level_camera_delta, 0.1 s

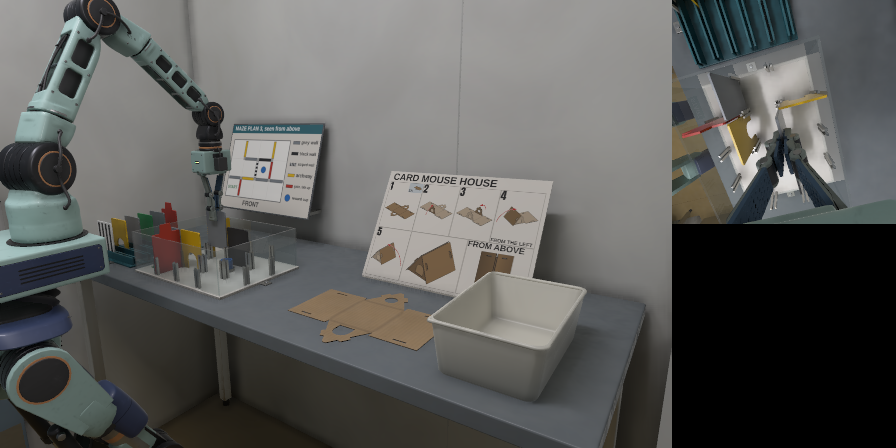R -355 277 1344, -1 100 0, 61 1 79, 3. Base. Camera 427, -1 23 97, 100 2 0

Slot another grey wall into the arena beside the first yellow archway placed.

R499522500500500500497 B500500500
